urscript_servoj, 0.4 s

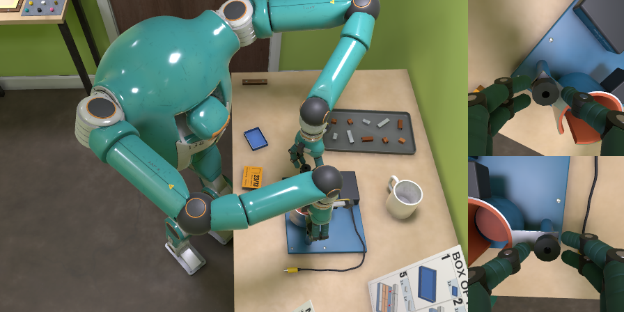R joints 93 21 -67 69 -100 92 -77, 518 32 124, 1 0 -100, 78 -62 0, 33, tips 0 -26 146, 12 24 147, -12 25 146. L joints 104 66 -98 126 -93 65 76, 385 161 121, 7 -4 -100, 99 -9 7, 32, tips 0 25 145, 12 -24 147, -12 -24 147. Torso joints 468. Base. Camera 742 -474 1262, -39 38 -84, 71 70 -2
servoj([1.6146, 0.3722, -1.1680, 1.1977, -1.7486, 1.6006, -1.3358]) # right
rq_move(188) # right
set_thumb([0.000, -0.026, 0.146]) # right
set_index([0.012, 0.024, 0.147]) # right
set_middle([-0.012, 0.025, 0.146]) # right
servoj([1.8066, 1.1605, -1.7033, 2.1961, -1.6300, 1.1283, 1.3177]) # left
rq_move(189) # left
set_thumb([0.000, 0.025, 0.145]) # left
set_index([0.012, -0.024, 0.147]) # left
set_middle([-0.012, -0.024, 0.147]) # left
set_torso([0.468])
set_base([0.000, 0.000, 0.0000])

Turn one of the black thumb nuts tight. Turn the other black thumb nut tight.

servoj([1.6390, 0.3871, -1.2150, 1.2052, -1.7031, 1.5718, -2.2584]) # right
set_thumb([0.000, -0.026, 0.145]) # right
set_index([0.012, 0.025, 0.146]) # right
servoj([1.7876, 1.1655, -1.6804, 2.2040, -1.6415, 1.1467, 2.2559]) # left
set_index([0.012, -0.023, 0.147]) # left
